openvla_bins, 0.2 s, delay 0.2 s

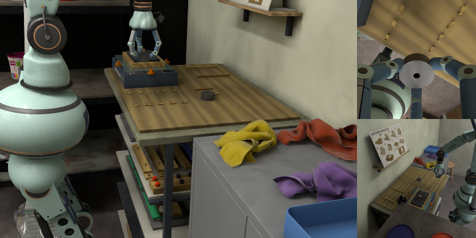R -125 -227 1404, -3 93 36, 35 35 -87, 43, tips 0 -28 146, 26 15 146, -26 15 146. Base. Camera 495, 3 -93 -37

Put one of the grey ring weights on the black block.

124 114 162 127 129 129 50 128 128 128 128 129 128 128 127 128 128 128 128
